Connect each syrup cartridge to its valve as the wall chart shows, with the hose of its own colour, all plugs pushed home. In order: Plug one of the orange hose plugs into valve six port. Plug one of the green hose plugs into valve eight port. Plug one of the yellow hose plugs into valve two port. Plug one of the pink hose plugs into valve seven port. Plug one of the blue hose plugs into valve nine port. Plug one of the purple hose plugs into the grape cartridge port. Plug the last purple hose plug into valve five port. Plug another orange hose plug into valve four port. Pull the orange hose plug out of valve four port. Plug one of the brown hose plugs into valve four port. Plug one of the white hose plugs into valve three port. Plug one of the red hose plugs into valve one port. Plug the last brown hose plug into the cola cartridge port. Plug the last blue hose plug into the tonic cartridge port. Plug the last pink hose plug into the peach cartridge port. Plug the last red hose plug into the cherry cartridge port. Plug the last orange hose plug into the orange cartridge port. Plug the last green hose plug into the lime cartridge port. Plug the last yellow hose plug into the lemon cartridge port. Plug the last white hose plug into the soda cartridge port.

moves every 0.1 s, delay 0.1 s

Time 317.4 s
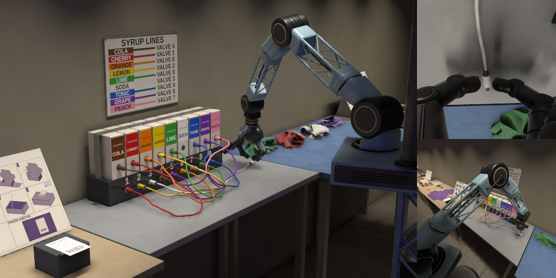C514 R548689909499599517419489558017t500479657i530624657m500519660r470625657e578536824

R497509496500494501500
R500504499
hold
hold
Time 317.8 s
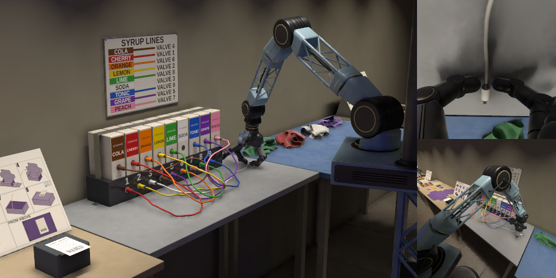C514 R547694907496598517413488549017t500479657i530624657m500519660r470625657e580538827

R500499500
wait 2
R500501500500499500500
R500502500
R500502500500499500500
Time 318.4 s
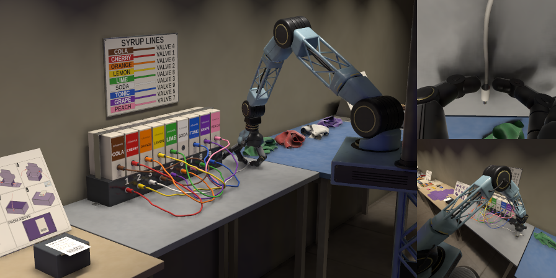C514 R547694907496598517413488548017t500479657i530624657m500519660r470625657e580538827

R500502500
Rt500503500m500497500
Rt500504500m500495500
Rt500504501
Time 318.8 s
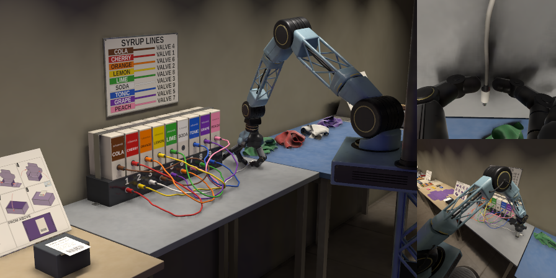C514 R547695907496598517413488548016t500479657i530624657m500518660r470625657e580538827

Rt500504501m500495501
Rm500495500
Rt500503500m500495500
Rt500504500m500495500
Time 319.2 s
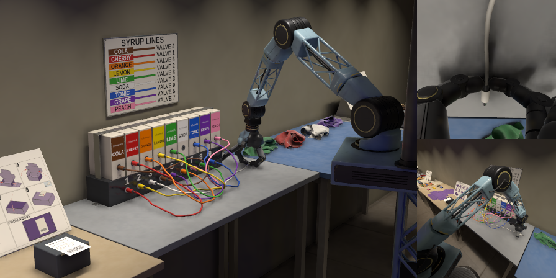C514 R547695907496598517413488548005t500484658i530624657m500512660r470625657e580538827

R500501500t500504500m500495500
Rt500505500m500494500
R500502500t500501499m500496498r500499501
Rt500504498i500495505m500493496r500494505
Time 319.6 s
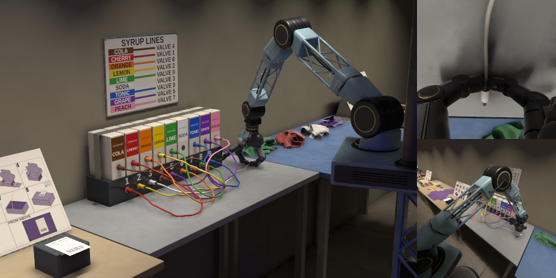C514 R547694907496598517413488548001t500486659i530624657m500510662r470625657e580538827

Rt500504497i500493506r500493506
Ri500493506m500493496r500492506
Ri500491507r500492506
R500501500i500496503r500492506
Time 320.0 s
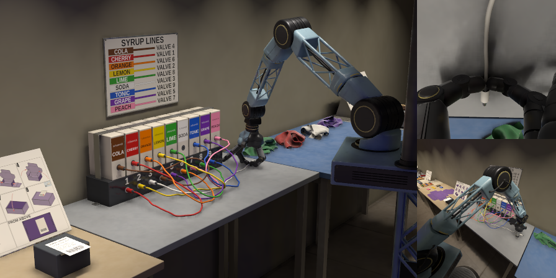C514 R547695907496598517413488548000t500486658i530616664m500509661r470618662e580538827

Ri500498501r500492505
Rr500492505
R503495497i500504497
R509485493500500501500i500509494r500501500
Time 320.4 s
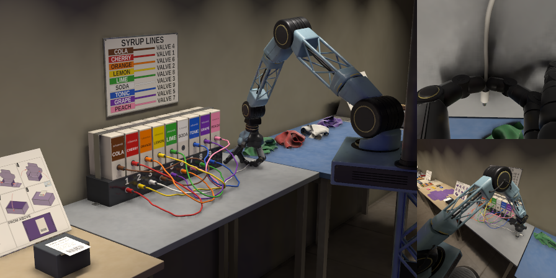C514 R547695907496598517413488548000t500486658i530607671m500509661r470608669e580538827

R519478485i500510493r500505497
R532477475501500502500
R539481467502500502500i500504497r500501499
R543486464503500503500i500501499
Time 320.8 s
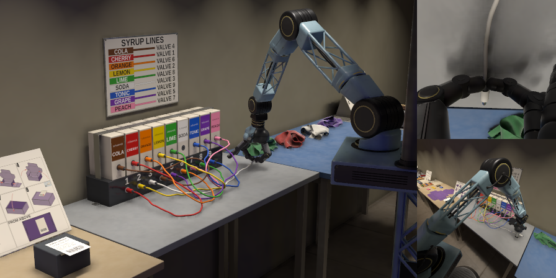C514 R554687901494598518413486548000t500486658i530615665m500509661r470610668e587528823

R544491463503500503500
R544494463502500502500
R544494463502500502500i500498501r500499501
R542493462502499502500i500497502
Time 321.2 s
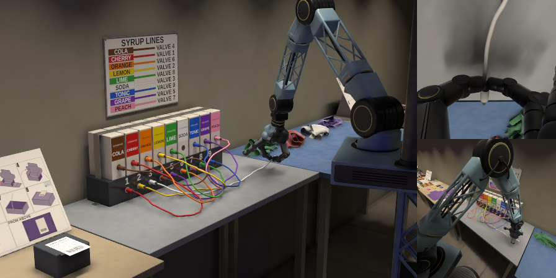C514 R573683886490597523414480547000t500486658i530616665m500509661r470610668e601514818

R538492458502496502500i500497502
R530490453502491501500i500496502
R518489451502486500500
R506488453502483500500i500498501r500501499
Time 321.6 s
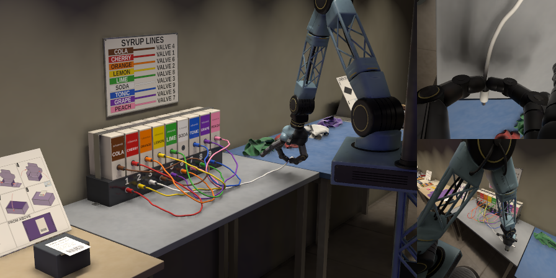C514 R588679868486596526412476540000t500486658i530612667m500509661r470609669e617505814

R497488457502481499500i500501500r500502499
R491489461502481498500i500502499r500503498
R484490466501481498500i500502499r500503498
R478490470501480499500i500502498r500503498
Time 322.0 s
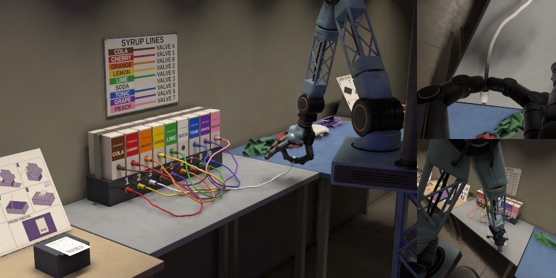C514 R588674849480595526404476514000t500486658i530611667m500509661r470611668e622498805

R474490474501480499500i500502498
R470490476501480499500i500502498r500502498
R467491476501480500500i500502499
R468491476501480500500
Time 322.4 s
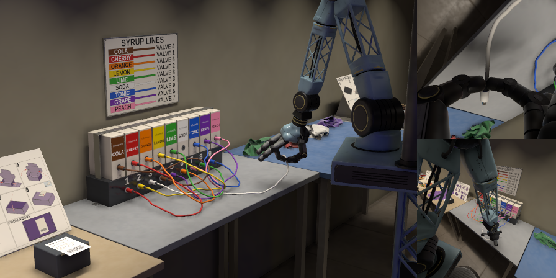C514 R577670837475595521404478485000t500486658i530613666m500509661r470614666e620494798

R469492474501480500500
R469492472501480501500
R471492469500480501500
R474492467499480501500
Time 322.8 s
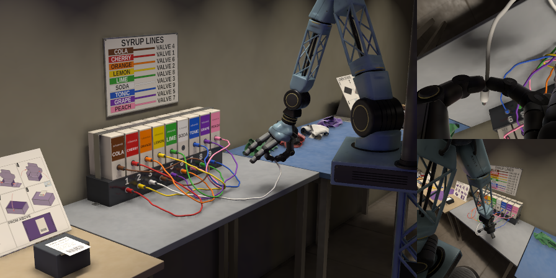C514 R564666826470594515412479457000t500486658i530615665m500509661r470614665e619493794

R473491466499480501500
R470490466499480500500
R462487474499482500500
R453485487499486500500
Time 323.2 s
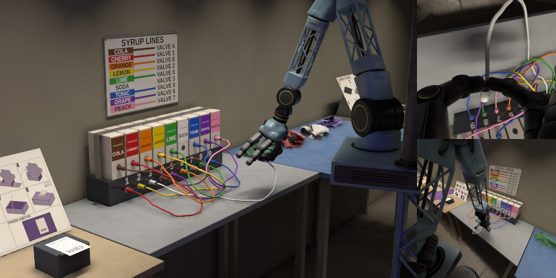C514 R552662811467594506429479433000t500486658i530615665m500509661r470614665e620492792

R448484502498492500500e492508513
R447485513498497500500e488510515
R448487520498499499500e485514519
R449491525498499498500i500498501r500498502e482518523
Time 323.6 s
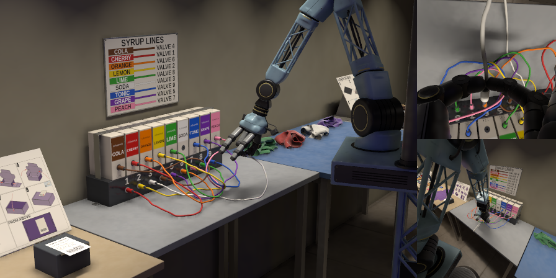C514 R531656810468595500438479424000t500486658i530615665m500509661r470614665e616494796

R450496529497499498500i500496503r500496503e478523528
R452502532496499497500i500496503r500495503
R454507534496499496500i500496503r500496503
R456513534497499496500
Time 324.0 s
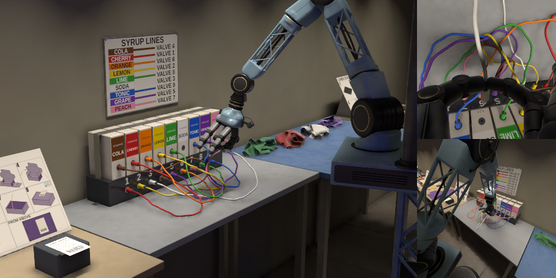C514 R510654822472596495439479424000t500486658i530611667m500509661r470611667e607504808

R462515530498499497500
R472515523i500500499r500500499
R483511514i500502498r500502499
R493505505i500503498r500503498
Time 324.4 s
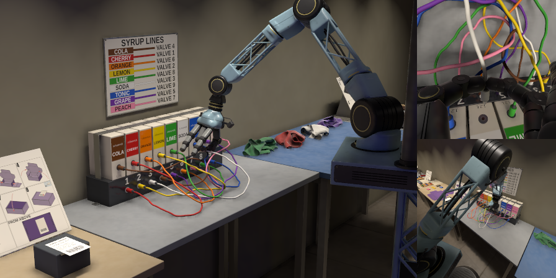C514 R494660835478597491439479424000t500486658i530609669m500509661r470609669e596518819

Ri500504498r500503498
Ri500501500r500500499
Ri500498501r500499501
R499500501r500498502
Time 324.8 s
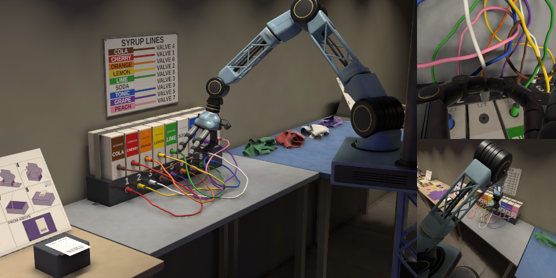C514 R493661836477597491439479424000t500486658i530613667m500509661r470612667e594520820

R492498506500501500500i500497501r500497502
R485496512i500498501r500498501
R481495515500502499500
R482495515r500499500
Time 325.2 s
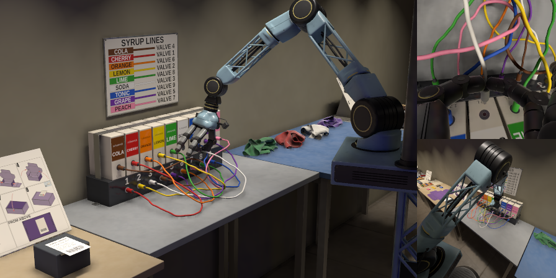C514 R489660839477597492438479425000t500486658i530609668m500509661r470609669e593521821

R489496508
R497499503
hold
hold
